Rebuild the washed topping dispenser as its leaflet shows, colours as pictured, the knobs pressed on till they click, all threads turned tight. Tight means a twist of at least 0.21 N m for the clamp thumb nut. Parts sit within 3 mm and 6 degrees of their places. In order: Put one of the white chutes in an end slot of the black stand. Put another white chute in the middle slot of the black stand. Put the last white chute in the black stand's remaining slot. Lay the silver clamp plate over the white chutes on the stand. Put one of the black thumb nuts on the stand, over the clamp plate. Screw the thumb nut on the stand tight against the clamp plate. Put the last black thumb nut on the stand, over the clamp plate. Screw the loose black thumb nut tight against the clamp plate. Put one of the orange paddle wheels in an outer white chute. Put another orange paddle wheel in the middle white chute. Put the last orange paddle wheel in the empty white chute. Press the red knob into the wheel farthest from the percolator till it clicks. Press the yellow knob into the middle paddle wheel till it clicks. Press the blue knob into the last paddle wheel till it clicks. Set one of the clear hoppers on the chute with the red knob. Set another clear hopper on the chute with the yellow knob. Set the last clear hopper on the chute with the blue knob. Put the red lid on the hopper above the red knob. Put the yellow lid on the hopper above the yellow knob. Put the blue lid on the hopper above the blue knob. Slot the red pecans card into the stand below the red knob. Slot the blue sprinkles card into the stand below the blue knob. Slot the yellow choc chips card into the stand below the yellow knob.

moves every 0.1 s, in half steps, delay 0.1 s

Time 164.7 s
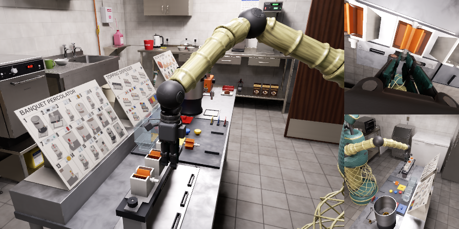C523 R499613419500600500529500596016e578506496

hold
hold
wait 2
R502486501
R502472501
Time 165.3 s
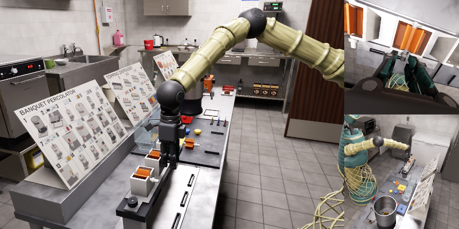C523 R499613419500600500529500596028e578505496

R502452501e510482509
R503442505e513478512
R506438516e519470520
R513446528
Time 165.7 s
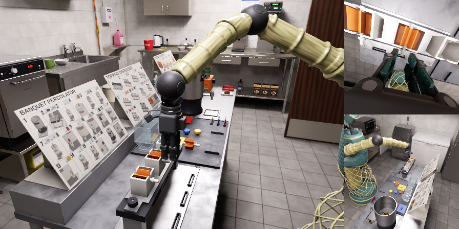C523 R500603420500600500529500596028e582500499

R521464545
R527486559
R532512573e524490565
R536530582501500498505e524500573
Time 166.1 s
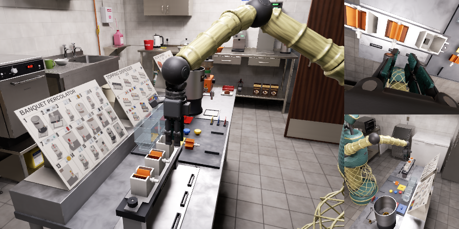C523 R505597431499600500529500596028e587494510

R538544587e524504571
R539546585e527504569
R539546585e527506568
R541546586e528506566
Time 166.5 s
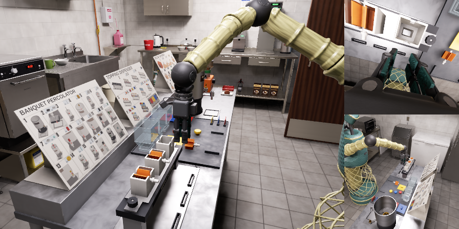C523 R513606449500600500529500596033e593495525

R541548586e530508564
R539546585e531510562
R539546585e531512562
R539546585e533512561
